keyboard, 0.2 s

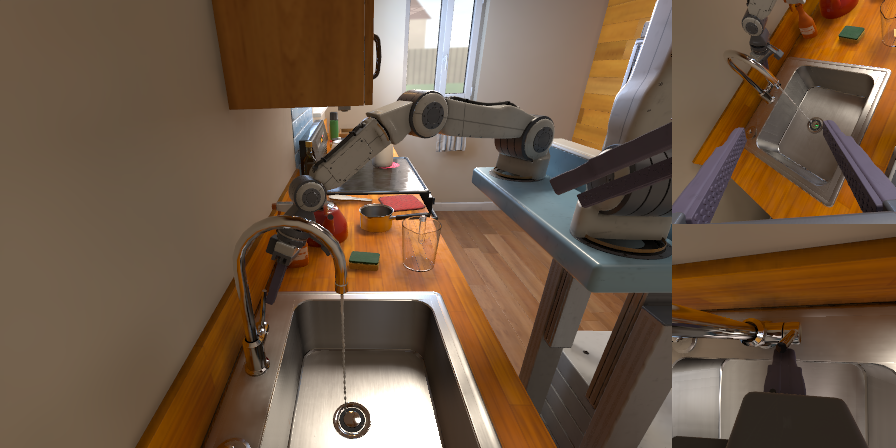R -156 442 579, -37 91 -20, 12 26 96, 0. L 265 127 342, -63 62 46, 76 39 51, 80. Camera 581, -1 42 91, 100 3 0

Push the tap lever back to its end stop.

R> a5 r1
